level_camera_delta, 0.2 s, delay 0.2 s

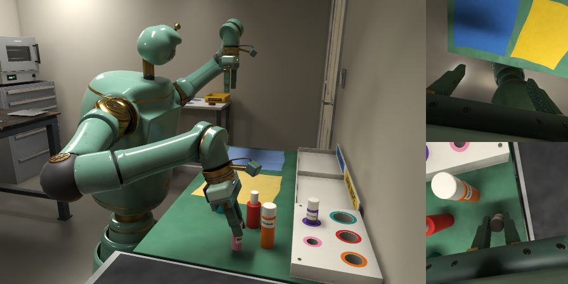R 61 385 630, 33 94 -10, -26 -1 -97, 22. L 69 142 1253, 0 100 0, -27 0 -96, 110. Base. Camera 1316, 0 28 96, 100 -1 0

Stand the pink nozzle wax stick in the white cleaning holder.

R502421501500494500490 L500500500 B500500500
